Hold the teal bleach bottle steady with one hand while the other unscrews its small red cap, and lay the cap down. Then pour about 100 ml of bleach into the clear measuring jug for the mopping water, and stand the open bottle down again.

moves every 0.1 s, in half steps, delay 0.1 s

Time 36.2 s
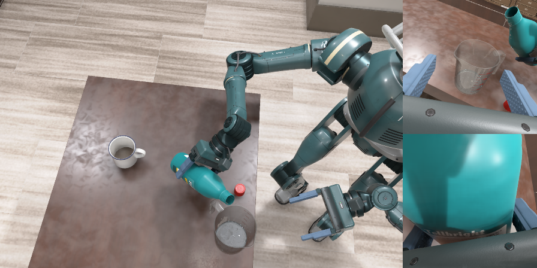C561 R495764361441567454423436505083e538751456 L565743325407531481480500598088e675740289

R504496495
hold
hold
hold
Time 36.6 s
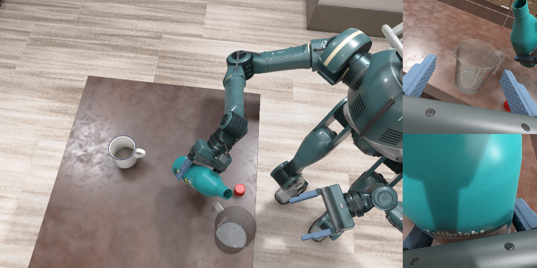C561 R496764360445566448419442510083e538752458 L565743325407531481480500598088e675740289

hold
hold
hold
hold
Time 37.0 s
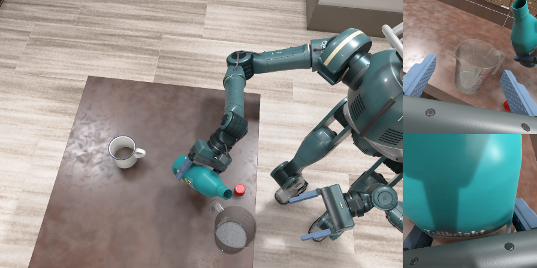C561 R496764360445566449420441510083e538752458 L565743325407531481480500598088e675740289

hold
hold
hold
hold
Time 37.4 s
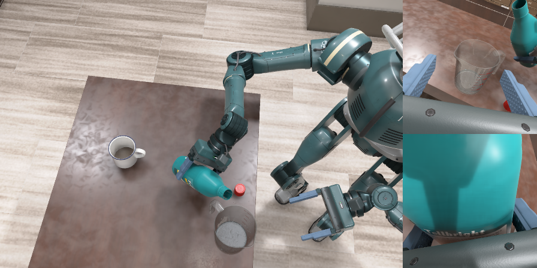C561 R496764360445566449420441510083e538752458 L565743325407531481480500598088e675740289

hold
hold
hold
hold
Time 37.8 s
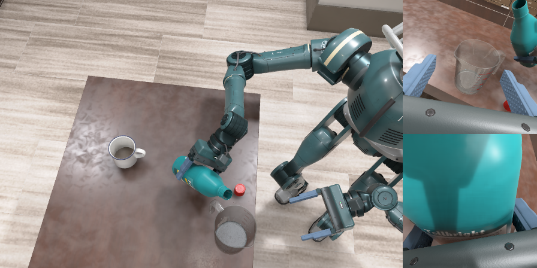C561 R496764360445566449420441510083e538752457 L565743325407531481480500598088e675740289

hold
hold
hold
hold
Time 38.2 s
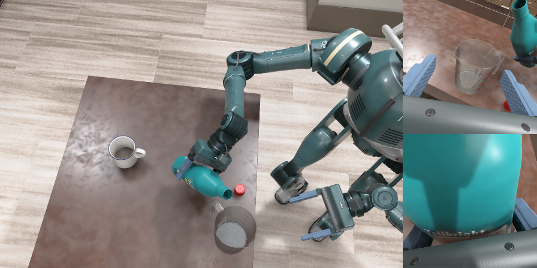C561 R496764360445566449420441510083e538752457 L565743325407531481480500598088e675740289

R496498512497504500500
R486498525493508500500
R471500548487514500500
R457502567483522500500
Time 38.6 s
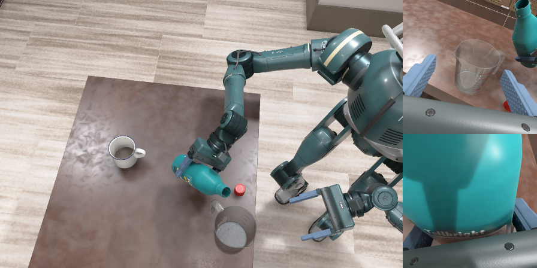C561 R495764362444565449420442514083e538753460 L565743325407531481480500598088e675740289

R447504583480528497500
R443504589477530498500
R442502594477532500500
R441502595478532499500
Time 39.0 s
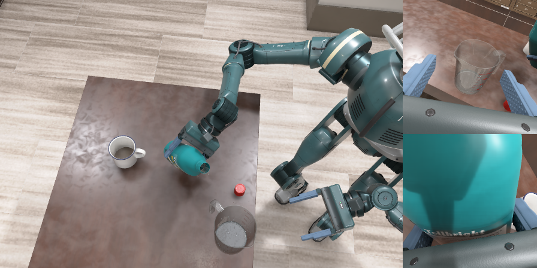C561 R484765378436558450424446536083e541754474 L565743325407531481480500598088e675740289

R442502594477532498500
R441504595477532498500
R443506595476530499500e522486554
R442506597477532500500e521484551
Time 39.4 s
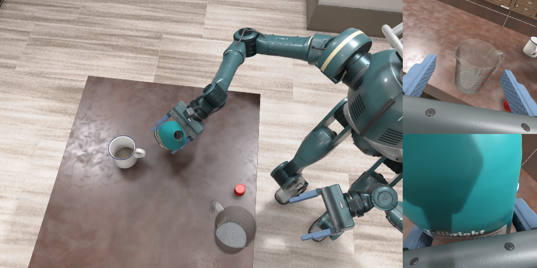C561 R472766398426551457434456561083e546754487 L565743325407531481480500598088e675740289

R442504597478532499500
R442506597477532498500
R442506597477532498500
R445506596477532498500
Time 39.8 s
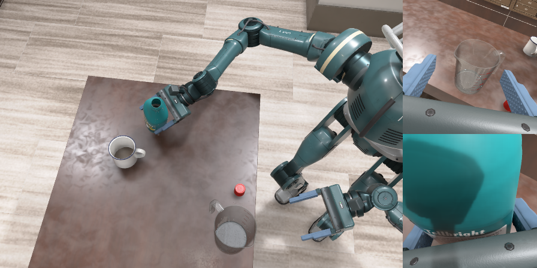C561 R460768418417545466450469581083e550751496 L565743325407531481480500598088e675740289

R444504598477532498500
R445504596478530499500
R446504595478530499500
R448506589478530499500
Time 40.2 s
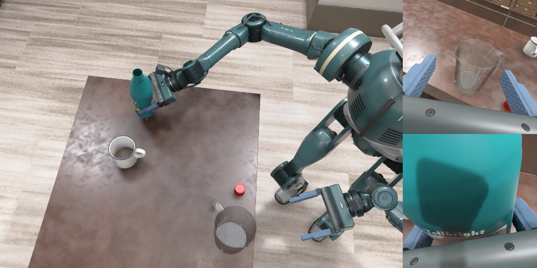C561 R448769438412541478469484594083e552751500 L565743325407531481480500598088e675740289

R459512572483524500500e501504498
R471516551487518500500e500502497
R486522529493510500500
R494526515
